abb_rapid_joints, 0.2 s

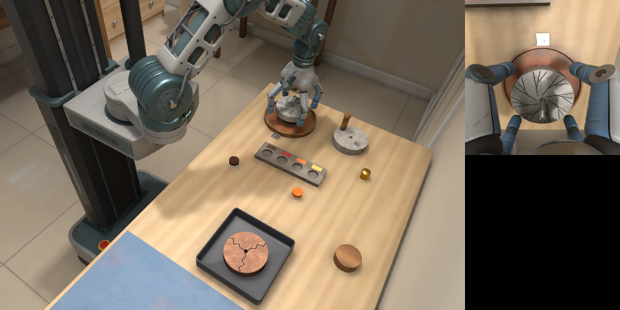R joints 19 -82 36 93 0 51 -70, 409 326 57, 0 0 -100, -69 73 0, 123, tips 0 -71 157, 71 0 158, 0 71 158, -71 0 158. Torso joints 571. Base. Camera 671 -549 791, -32 60 -74, 86 51 5
MoveAbsJ [19.4,-82.4,36.1,93.5,-0.2,50.6,-70.2], vmax, fine, tool0;
g_MoveTo 123.3;
Set_thumb [0.0,-71.1,157.2];
Set_index [70.7,0.0,157.6];
Set_middle [0.0,71.2,157.5];
Set_ring [-71.3,0.0,157.5];
Set_torso [571.4];
Set_base [0.0,0.0,0.0];

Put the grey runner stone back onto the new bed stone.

MoveAbsJ [19.4,-82.4,32.7,93.6,0.4,53.3,-69.7], vmax, fine, tool0;
g_MoveTo 122.9;
Set_thumb [0.0,-71.6,157.7];
Set_index [71.4,0.0,157.4];
Set_middle [0.0,70.8,157.6];
Set_ring [-70.8,0.0,157.6];
